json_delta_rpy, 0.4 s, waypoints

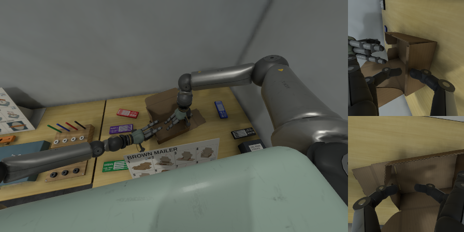R 469 -137 882, -1 1 -100, -16 99 1, 32, tips 0 -26 129, 23 103 129, 0 24 130, -23 101 130. L 436 46 858, 28 -83 -48, -8 47 -88, 15, tips 0 17 129, 23 -101 131, 0 -16 131, -23 -101 130. Base. Head -12 58. Camera 122 -13 1537, 52 -11 -85, -21 -98 0

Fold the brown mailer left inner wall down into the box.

{"right": {"position": {"x": 21.0, "y": -86.4, "z": 18.2}, "rotation": {"roll": 6.0, "pitch": 1.2, "yaw": 0.0}, "grip": 0.27, "thumb": {"thumb_x": 0.0, "thumb_y": -2.1, "thumb_z": -0.6}, "middle": {"middle_x": 0.0, "middle_y": 2.3, "middle_z": -0.2}, "ring": {"ring_x": 0.0, "ring_y": 0.9, "ring_z": -1.4}}, "left": {"position": {"x": -1.4, "y": 5.5, "z": 3.1}, "rotation": {"roll": 12.2, "pitch": 4.4, "yaw": -2.3}, "grip": 0.22, "thumb": {"thumb_x": 0.0, "thumb_y": 6.7, "thumb_z": 0.1}, "index": {"index_x": 0.0, "index_y": -1.2, "index_z": -1.4}, "middle": {"middle_x": 0.0, "middle_y": -6.3, "middle_z": -0.1}, "ring": {"ring_x": 0.0, "ring_y": -1.0, "ring_z": -0.7}}, "base": {"forward": 0.1, "left": -0.2, "turn_left": 0.0}}
